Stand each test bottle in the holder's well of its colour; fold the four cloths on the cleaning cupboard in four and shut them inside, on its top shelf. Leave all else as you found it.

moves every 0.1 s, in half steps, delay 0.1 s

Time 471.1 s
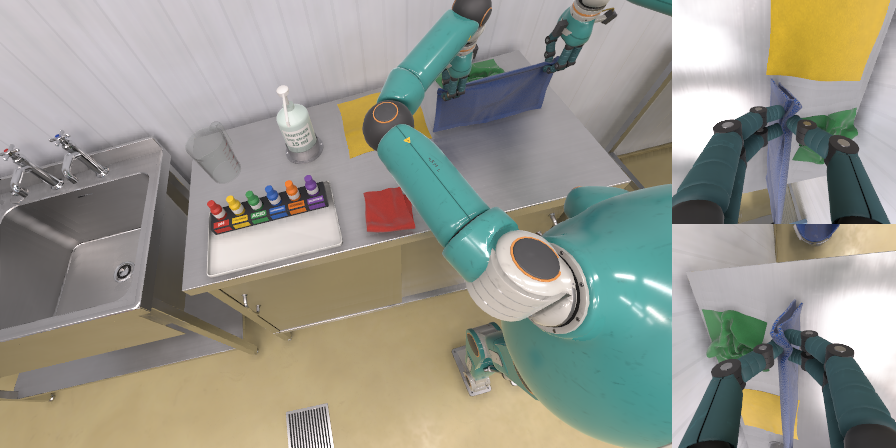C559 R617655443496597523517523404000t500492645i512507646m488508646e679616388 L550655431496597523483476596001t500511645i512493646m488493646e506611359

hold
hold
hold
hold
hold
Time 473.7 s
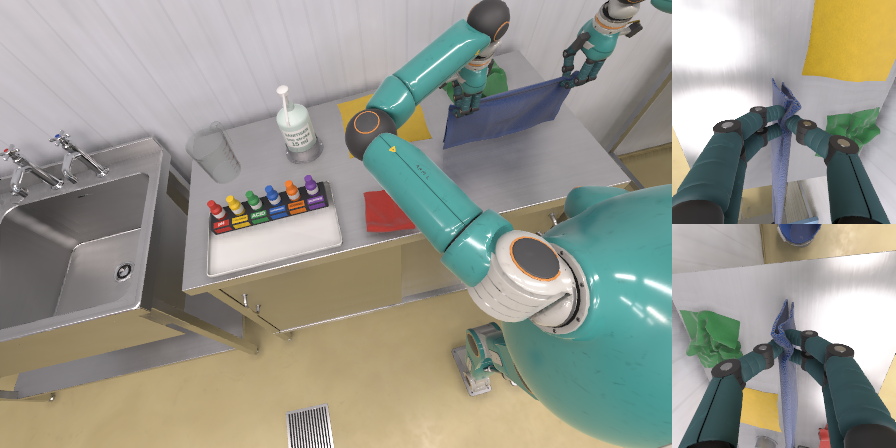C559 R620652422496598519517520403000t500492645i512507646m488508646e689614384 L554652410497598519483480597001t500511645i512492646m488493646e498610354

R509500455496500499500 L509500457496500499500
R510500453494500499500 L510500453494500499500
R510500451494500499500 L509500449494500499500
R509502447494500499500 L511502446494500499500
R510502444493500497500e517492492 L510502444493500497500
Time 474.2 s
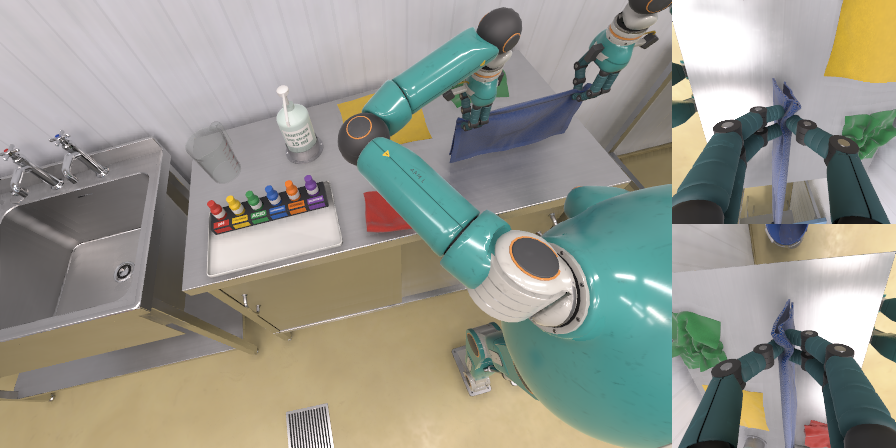C559 R622652410497599516517516403000t500492645i512507646m488508646e694614383 L556652398497599515483485597001t500511645i512492646m488493646e495610351

R511502446493500497500e518480490 L511502446493500497500
R511502446494500499500e520474487 L509504449494500499500
R510504453494500499500e516482490 L509504455494500499500
R508506461491500498500 L508504461492500500500
R504506472492500500500 L506506472492500500500
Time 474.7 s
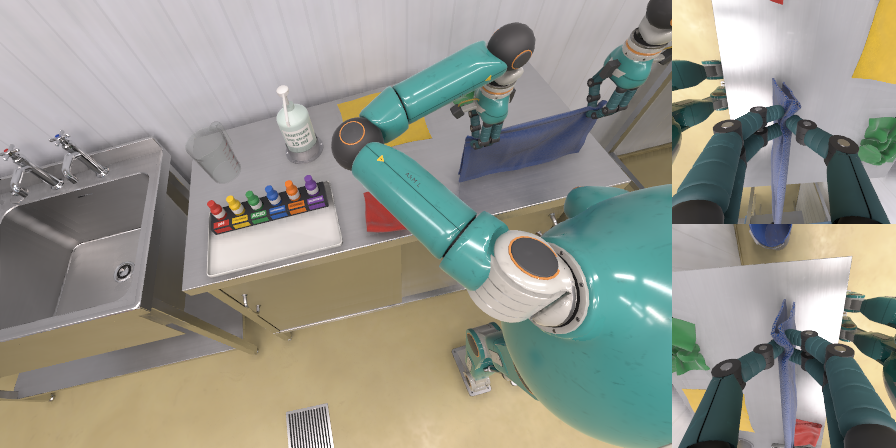C559 R625653395498599510517511402000t500492645i512507646m488508646e699610380 L559653383498600510482490598001t500511645i512492646m488493646e492610349

R503508485494500499500 L504508483493500497500
R501522496494500499500 L501522494493500497500
R499536504494500499500 L499534504
R498536517496500499500 L496538517496500499500
R496528528496498499500 L494530528496500499500
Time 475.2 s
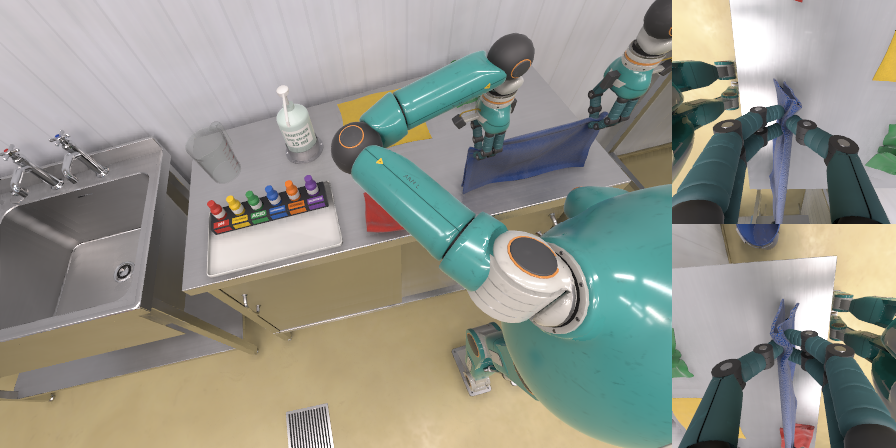C559 R626658391499600504517504402000t500492644i512507646m488508646e699613380 L560658379499600504482496598001t500510645i512492646m488493646e492613349

R494524536496498499500 L494524536496500499500
R493524541496500499500 L493524541496500499500
R493524541496500499500 L493524541494500499500
R492526539494500499500 L492526537494500499500
R493528534491500498500 L493528534494500499500
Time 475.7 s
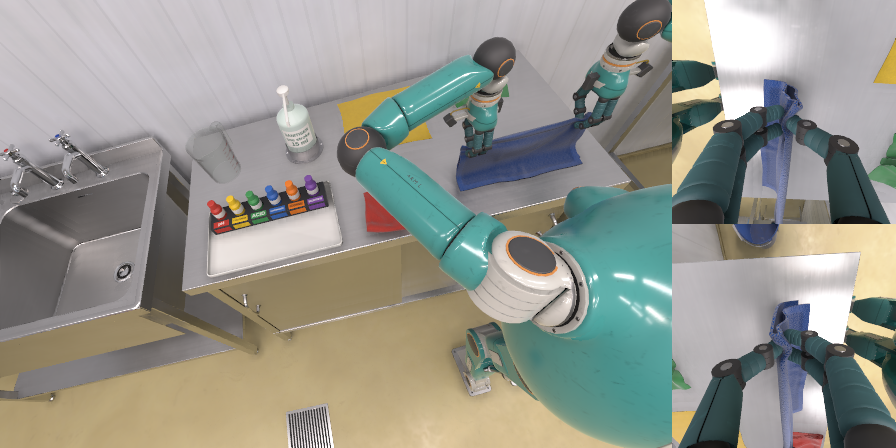C559 R624665401500600499518499402000t500492644i512507646m488508646e695618382 L558665389500600498482502598001t500510645i512492646m488493646e494617352

R495530532493500497500 L493530532493500497500
R495530532494500499500 L493530532493500497500
R495530532494500499500 L493530532494500499500
R493530532493500497500 L493530532492500500500
R493530532493500497500 L493528532492500500500
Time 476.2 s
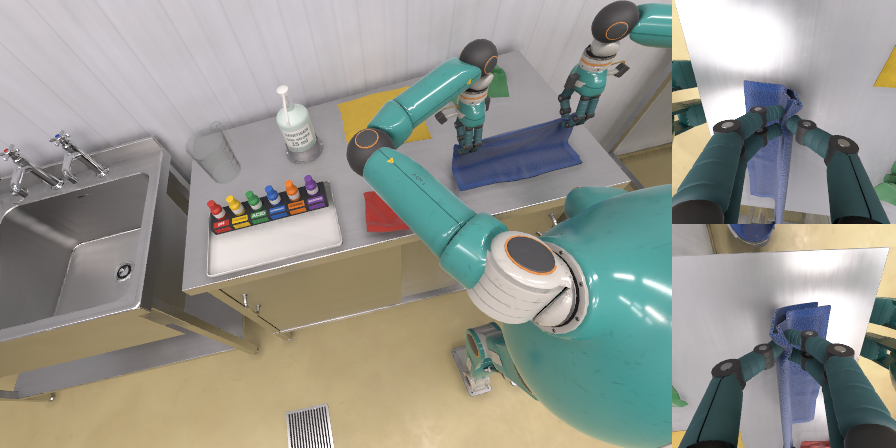C559 R622673410501600492518492402000t500492644i512507646m488508646e690623385 L556673398502600491482509598001t500510645i512492646m488493646e498622355

R493528534492500500500 L493528532493500497500
R495528534492500500500 L493530534493500497500
R495530534491500498500 L493530534491500498500
R495532534491500498500 L493530534491500498500
R493528534491500498500 L493528534492500500500
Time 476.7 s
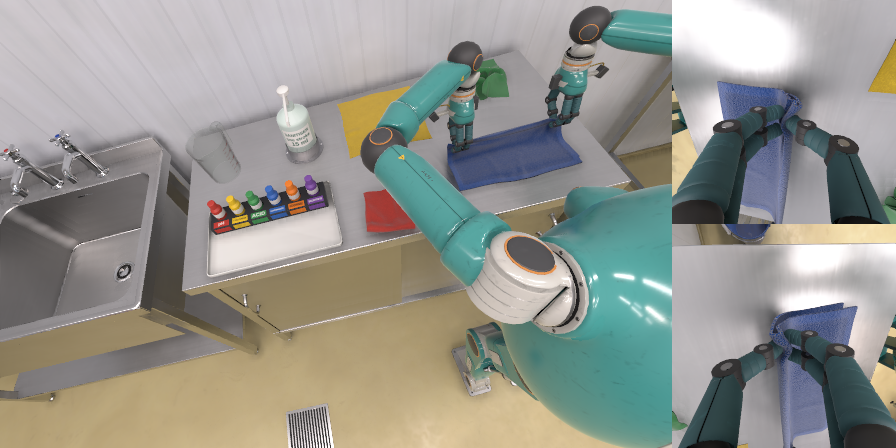C559 R621681418503599483518483403000t500492644i512508646m488508646e682627387 L555681406503598483483518597001t500510645i512492646m488492646e505626359

R494524536491500498500 L494526536492500500500
R492518539491500498500 L492520539492500500500
R492514539 L492514539494500499500
R495508526498500498500 L495506524
hold
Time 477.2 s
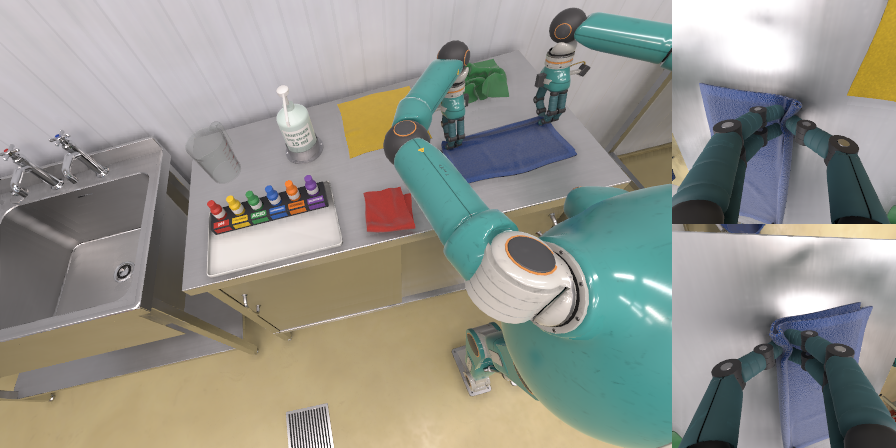C559 R619687428504597475517475405000t500492644i512508646m488508646e669630389 L553687416505597474483526595001t500510644i512492646m488492647e517628364

L498500500
hold
hold
hold
R500498502t500520489i500484492m500484492 L500500502t500479488i500517491m500517491
R500498502502500502500t500505496i500497497m500497497 L499498504t500493495i500503496m500503496
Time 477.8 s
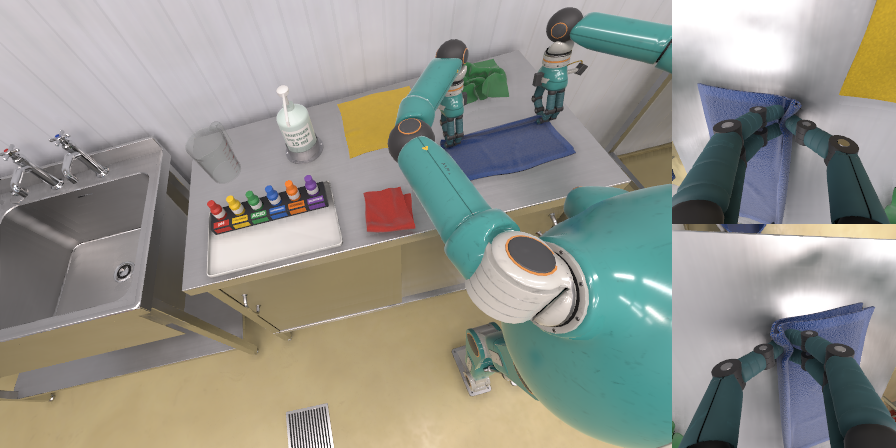C559 R619688429505597475517474405000t500492644i512508646m488508646e667630390 L553688417504597475483526595001t500510644i512492646m488492647e518628364

R499498504t500488500i500512500m500512500 L499498504502500500500t500510500i500488500m500488500
R499498504502500500500t500481501i500517500m500517500 L499498504t500517501i500483500m500483500
R499498504502500500500t500480502i500519501m500518501 L499498504502500502500t500519502i500483501m500482501
R499498504502500502500t500488501i500511501m500510501 L499498504504500501500t500511502i500490501m500489501
R499498504502500502500t500496500i500504500 L501500504t500503500i500497500m500496500
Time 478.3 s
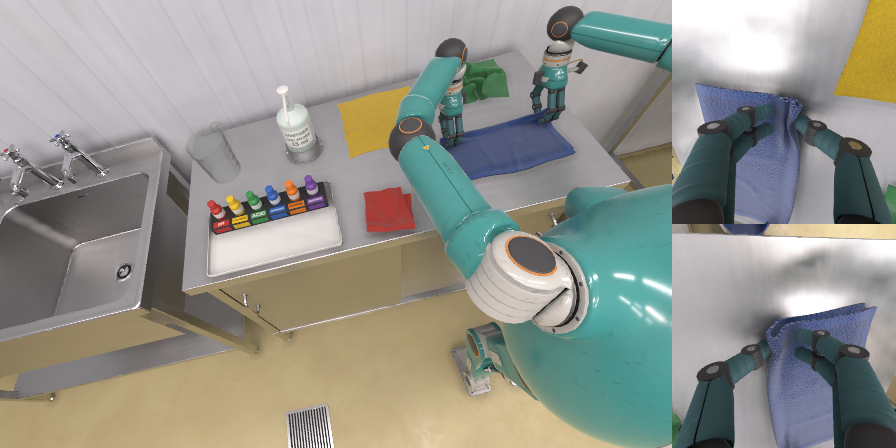C559 R619687430504597477517476404028t500477645i512522646m488522646e667629390 L553687418504597476483524595029t500524645i512478646m488478646e518628365

R499498504m500500501 L499500504
R499498504502500500500t500501500m500499500 L499498506502500500500t500499500m500501500
R499498504504500501500 L499498504
R499498504 L499498504502500502500
R499500504 L499498504
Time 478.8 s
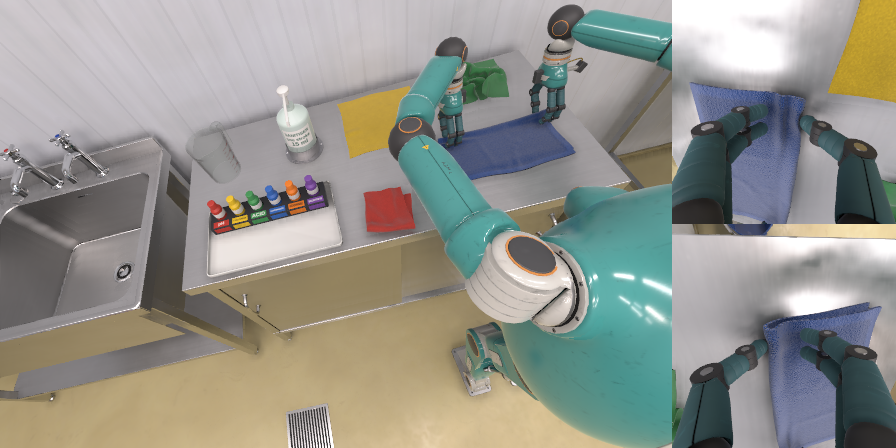C559 R618687432504598479517479404036t500473645i512526646m488526647e668629390 L552687420504597478483522596035t500527645i512475646m488474647e518628365

L501500504502500500500
L500500502
hold
hold
R500472502508502500500t500495500i500505500m500505500e516476499 L498472500509500502500t500504500i500496500m500496500
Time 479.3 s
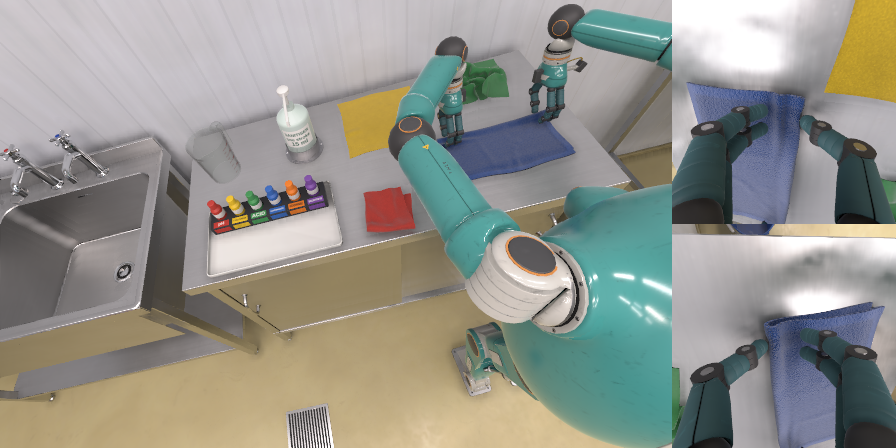C559 R618687432503598479518479404035t500473645i512526646m488525647e667629390 L552687420504598479483521596035t500527646i512475646m488474647e518627365

R499446504517502502500t500490500i500510500m500510500 L498446502515500503500t500510500i500490500m500490500
R498446500517506502500 L500446502515506503500
R498470492513514501500 L504470499511514502500
R497482486511524502500 L507482503506524499500
R497484476509530502500 L509482504503530497500
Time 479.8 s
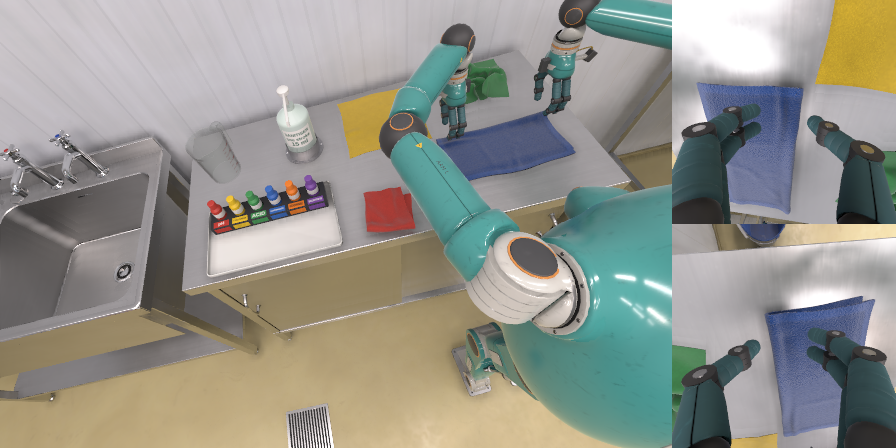C559 R618677432502600491512491401053t500464645i512535646m488534647e673623389 L552678421502599489487511599053t500536646i512466646m488466647e513622363

R496488462506532501500 L513486501502532498500
R492488455506532501500 L516488499502532498500
R489490449506534501500 L518492500502532498500
R488494447504534501500 L520494500502532498500
R488494445504534501500 L520494500503532497500
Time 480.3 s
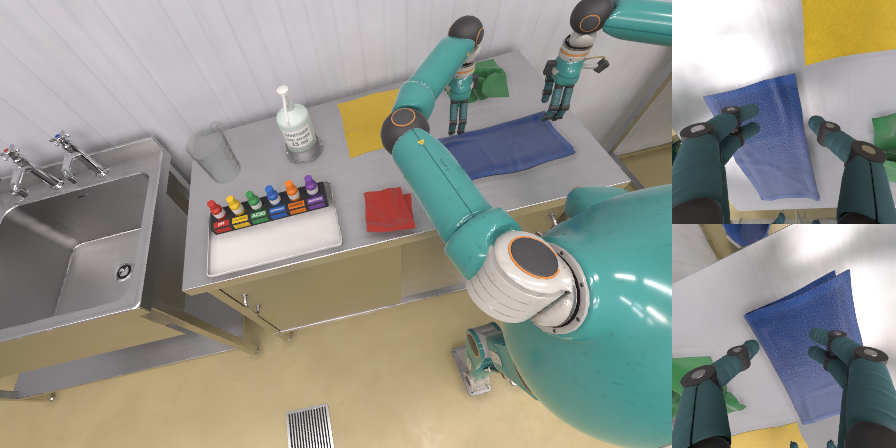C559 R616674423499600499483498402055t500463645i512535646m488535647e681622387 L556674421501600491517509598055t500536646i512465646m488465647e515620364

R484496448506532501500 L522494499503534497500
R481496453506532501500 L523496501502534498500
R481498459505534503500e498492500 L523498501502532498500
R480500465503534503500 L523500501502532498500
R479500472503534503500 L523500501500534498500
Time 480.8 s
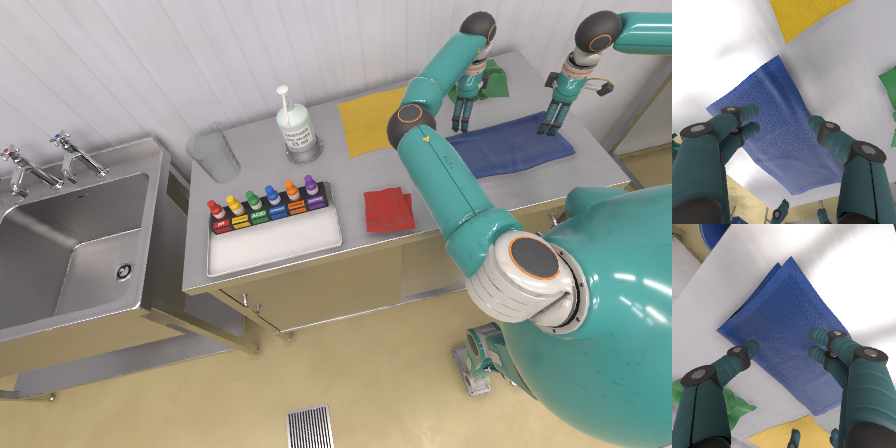C559 R611673409499600505453504412055t500463645i512535646m488535647e684621387 L562673421501600493546506588055t500536646i512465646m488465647e518620365

R476500475501534504500 L523502503498534498500
R476500477501534504500 L525500503498532498500
R477502478501532506500 L527500502500532498500
R475502479499532506500 L528500504500532498500
R475502481499534506500 L528502504497532497500
